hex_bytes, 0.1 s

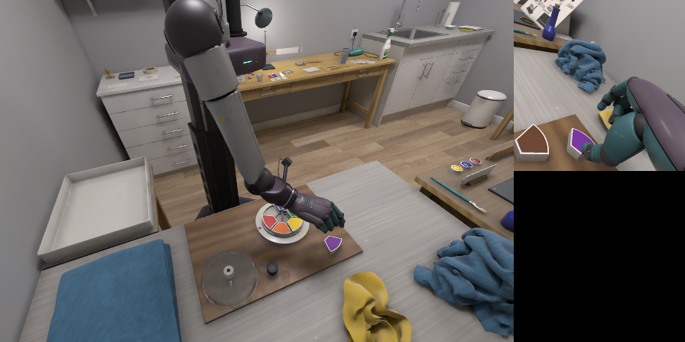R 184 531 399, 47 88 -1, 78 -42 -46, 34, tips 15 13 124, 16 81 126, 6 43 74, -10 40 65, -21 39 59. Base. Camera 638, -2 64 77, 100 3 0

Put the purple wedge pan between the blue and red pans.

7D17FD8878FA86A90CA46800800800800800800800800800800800800800800800800800800
